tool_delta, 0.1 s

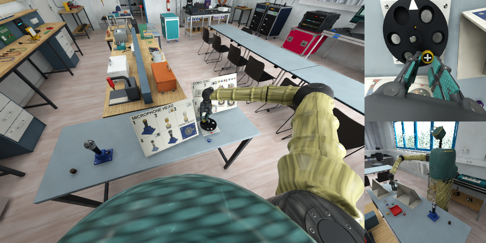R 174 737 659, 0 100 0, -100 0 -1, 26. Base. Head -10 50. Camera 1656, 0 77 64, 100 0 0

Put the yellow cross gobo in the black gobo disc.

R500499500500499500515 B500500500
